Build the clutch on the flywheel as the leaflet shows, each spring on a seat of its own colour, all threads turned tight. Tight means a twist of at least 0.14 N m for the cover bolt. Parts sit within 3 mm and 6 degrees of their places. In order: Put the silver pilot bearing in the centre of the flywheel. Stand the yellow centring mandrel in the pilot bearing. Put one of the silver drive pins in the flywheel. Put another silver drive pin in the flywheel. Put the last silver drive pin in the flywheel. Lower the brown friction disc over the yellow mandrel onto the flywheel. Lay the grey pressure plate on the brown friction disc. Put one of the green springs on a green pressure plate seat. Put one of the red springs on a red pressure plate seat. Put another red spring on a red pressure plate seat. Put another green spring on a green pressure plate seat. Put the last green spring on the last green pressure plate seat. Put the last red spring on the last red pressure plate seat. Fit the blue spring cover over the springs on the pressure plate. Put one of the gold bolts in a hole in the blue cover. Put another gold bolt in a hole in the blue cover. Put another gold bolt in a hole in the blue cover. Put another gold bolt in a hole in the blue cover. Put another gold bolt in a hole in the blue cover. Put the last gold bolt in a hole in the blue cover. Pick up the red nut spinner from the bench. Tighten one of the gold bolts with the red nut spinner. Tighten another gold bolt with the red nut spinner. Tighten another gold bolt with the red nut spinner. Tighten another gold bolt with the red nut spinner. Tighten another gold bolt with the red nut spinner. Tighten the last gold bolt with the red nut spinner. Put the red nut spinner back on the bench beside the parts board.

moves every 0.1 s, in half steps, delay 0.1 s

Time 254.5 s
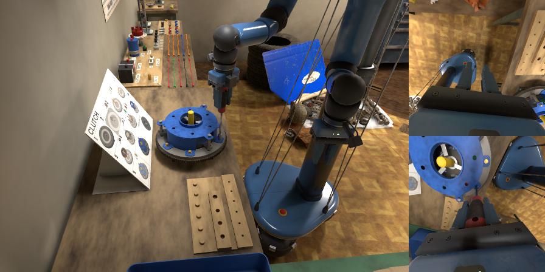C538 R516626456500600500585500552032e564571520 L586635398499600498400499504024e616599469

R500500500501618502500
R498500501501616502500
R498500501500616500500
R498500501500618500500
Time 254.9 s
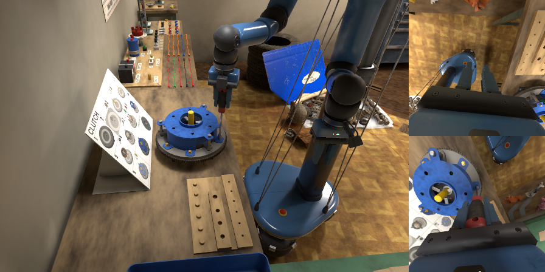C538 R516626456500600500594500467032e564571520 L586635397499600498400499504024e616599469

R500500500501618502500
R501500502501616502500
R501500502501616502500
R499500503502618499500
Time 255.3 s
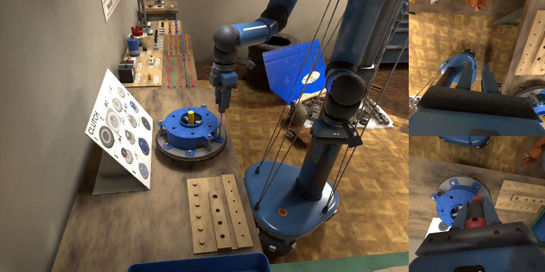C538 R516626456500600499533499406032e564572520 L586635398499600498400499504024e616599469

R499500503502618499500
R501500502502616499500
R501500502503616501500
R501500502502616499500
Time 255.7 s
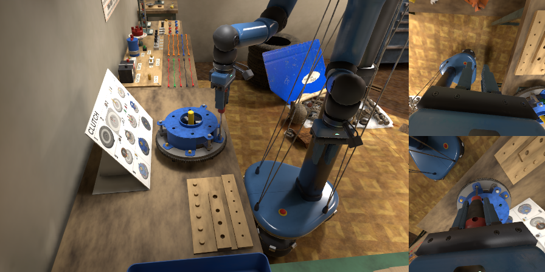C538 R516626456500600499447500415032e564572520 L586635397499600498400499504024e616599469

R501500502500618500500
R503500501502618499500
R502500499502618499500
R501500502500608500511
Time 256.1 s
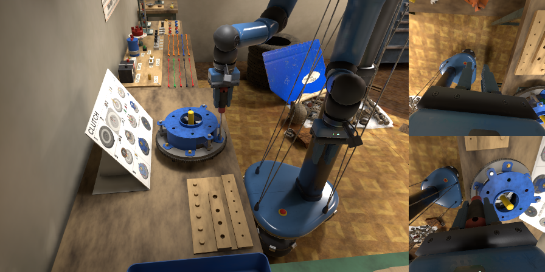C538 R516626456500600500401500488032e564572520 L586635398499600498400499504024e616599469

R501500502500566500500
R500500500500524500500
hold
hold
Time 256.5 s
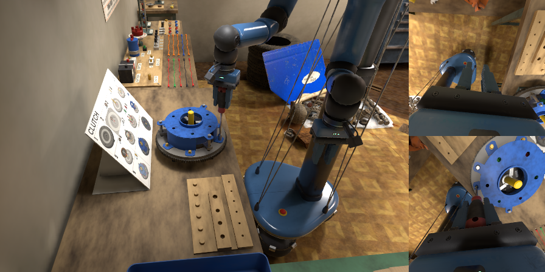C538 R516626456499600500408499539038e564572520 L586635398499600498400499504024e616599469

R500500500
R500500500500490500500
R500498500500450500500
R500498500500408500500
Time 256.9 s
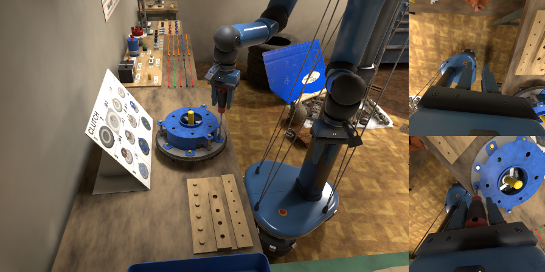C538 R516626456499600500407499536043e564572520 L586635398499600498400499504024e616599469

R500498500502388499500
R501500502502382499500
R500500500500382500500
R500498500499384498500
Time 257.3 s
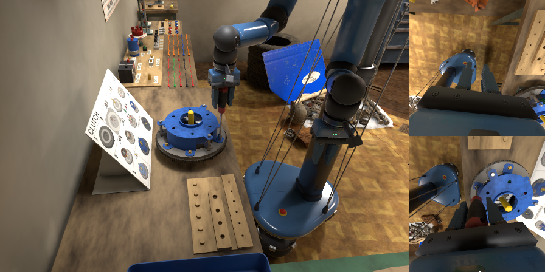C538 R516626456500600500409500460043e564571520 L586635398499600498400499504024e616599469

R500498500500384500500
R500500500500384500500
R503500501500382500500
R500498500500382500500
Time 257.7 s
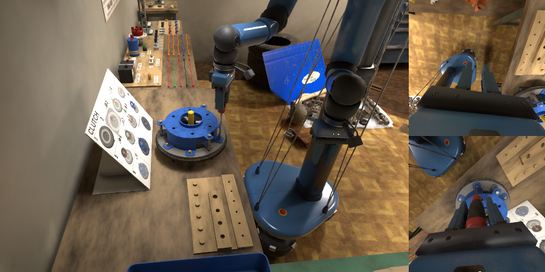C538 R516626456500600500474500404043e564571520 L586635398499600498400499504024e616599469

R500500500500384500500
R500500500500384500500
R501500502502384499500
R500500500502382499500
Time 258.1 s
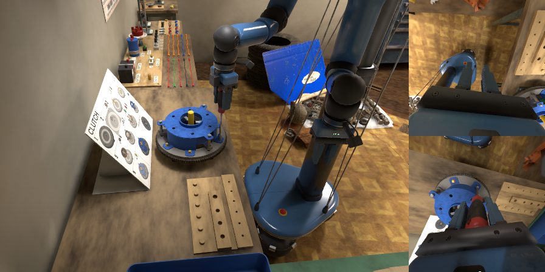C538 R516626456500600500558500419043e564572520 L586635398499600498400499504024e616599469

R500500500500382500500
R500498500500384500500
R500498500500384500500
R502498499500384500500
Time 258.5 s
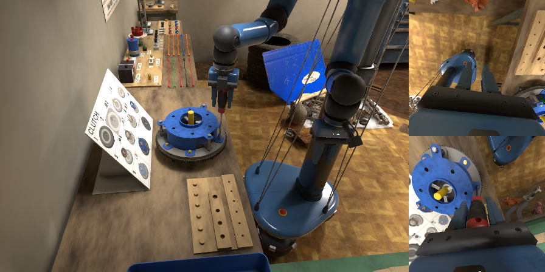C538 R516626456500600500600500495043e564571520 L586635398499600498400499504024e616599469

R500500500500382500500
R500500500500382500500
R500500500500384500500
R501500502500384500500
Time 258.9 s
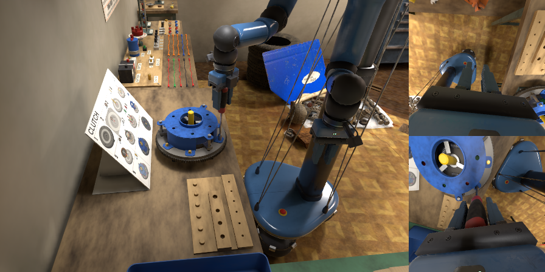C538 R516626456500600500567500575043e564571520 L586635398499600498400499504024e616599469

R501500502500384500500
R500498500500382500500
R500498500500382500500
R500500500500392500460
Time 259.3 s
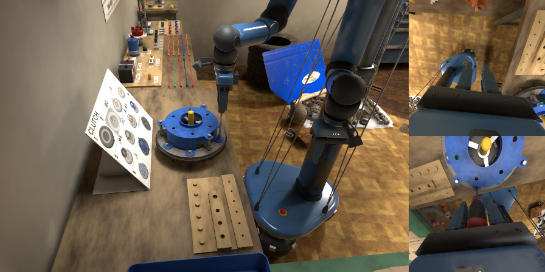C538 R516626456500600500495500600043e564571520 L586635398499600498400499504024e616599469

R500500500500432500460
R500500500500476500460
hold
hold
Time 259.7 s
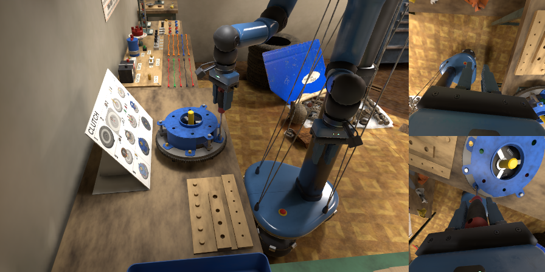C538 R516626456500600500436500577043e564571520 L586635398499600498400499504024e616599469

R500498500500502500490
R500498500500500500490
R500498500500500500490
hold
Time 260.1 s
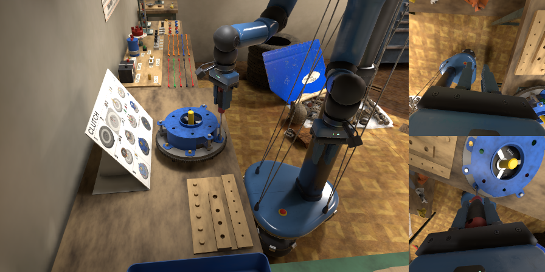C538 R516626456500600500437500577034e564571520 L586635398499600498400499504024e616599469

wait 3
R503500501500548500500
R503500501498598501500
R503500501498614501500
R500500500500614500500
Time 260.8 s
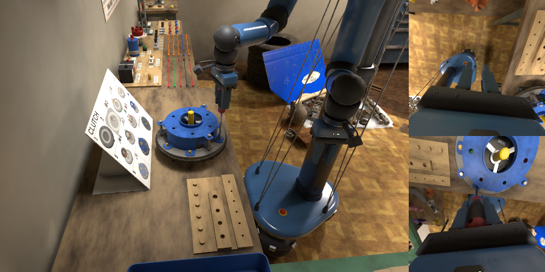C538 R516626456500600500469500595033e564572520 L586635398499600498400499504024e616599469

R500500500499614498500
R500500500500616500500
R500500500500616500500
R500500500500616500500
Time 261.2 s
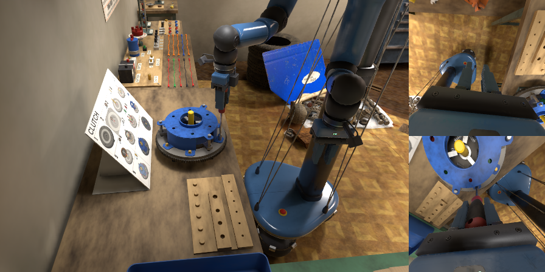C538 R516626456500600500553500585033e564572520 L586635398499600498400499504024e616599469

R500500500500616500500
R500500500500614500500
R500500500500614500500
R500500500500616500500
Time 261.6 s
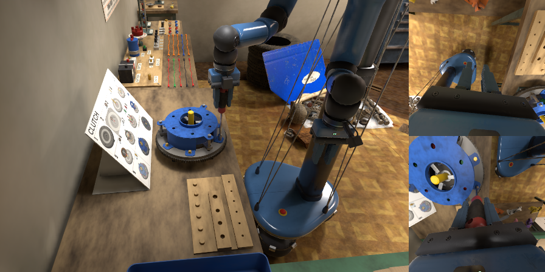C538 R516626456500600500599500514033e564571520 L586635398499600498400499504024e616599469

R500500500501616502500
R501500502501616502500
R499500503500616500500
R499500503500616500500
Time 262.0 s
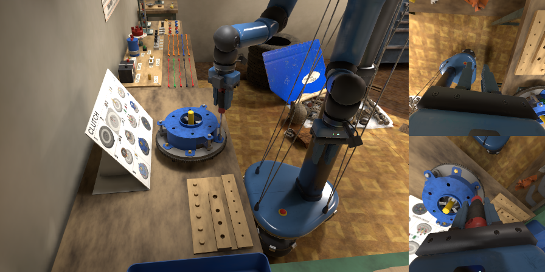C538 R516626456500600500574500432033e564572520 L586635398499600498400499504024e616599469

R500500500500614500500 L500498500
R500500500502614499500
R501500502502616499500
R501500502500610500500
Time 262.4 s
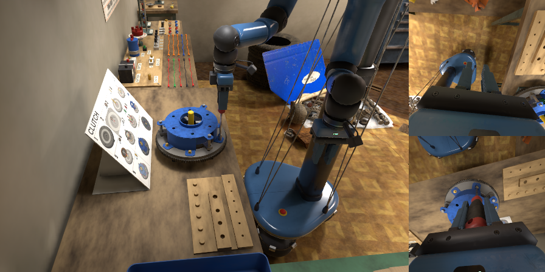C538 R516626456500600499507499400033e564571520 L586635397499600498400499504024e616599469

R501500502500570500500
R500500500500488500500
hold
hold
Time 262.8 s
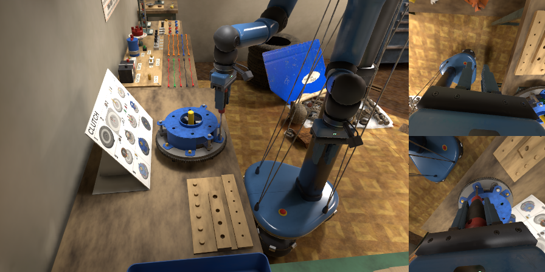C538 R516626456500600500452500413034e564572520 L586635397499600498400499504024e616599469

hold
hold
R500500500500498500500
R500500500500490500500
R500500500500482500500
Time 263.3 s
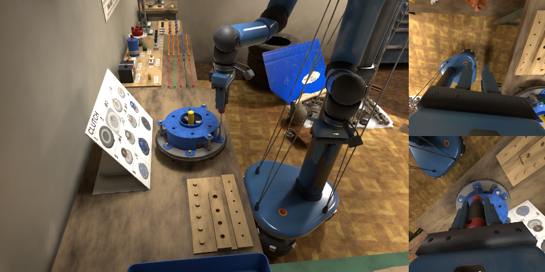C538 R516626456500600500462500407033e564572520 L586635397499600498400499504024e616599469

R500500500500482500500
R500498500
R500494500
R500490500
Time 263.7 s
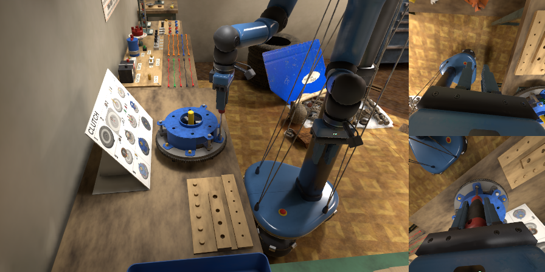C538 R516626456500600500469500405033e564572520 L586635397499600498400499504024e616599469

R500486500
R500480500
R500498500500498500500
hold
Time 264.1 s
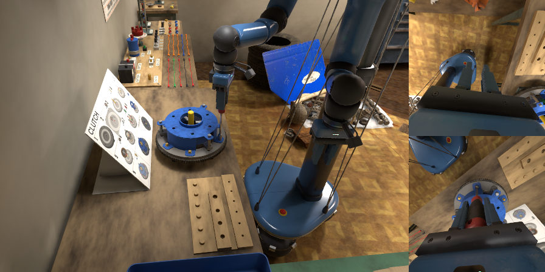C538 R516626456500600500470500405033e564572520 L585636397499600498400499504024e616599469

R503498501
hold
hold
hold
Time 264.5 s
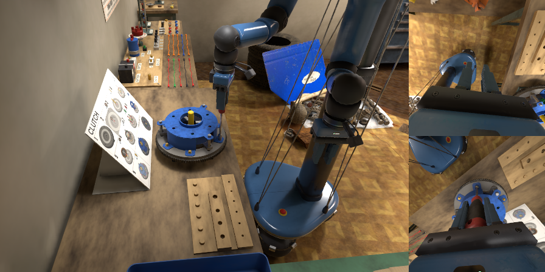C538 R516626456500600500470500405033e564571520 L586635398499600498400499504024e616599469

R500498500500494500500
R500498500500486500500
R500498500498484501500
hold
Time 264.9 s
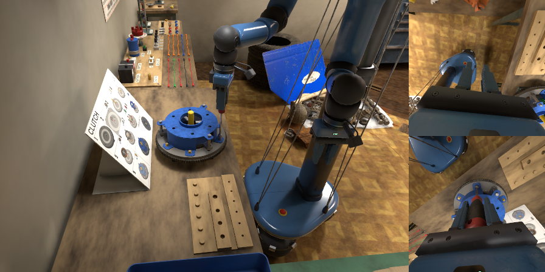C538 R516626456500600500473500404033e564571520 L586635397499600498400499504024e616599469

R500496500
R500492500
R500486500
R500482500
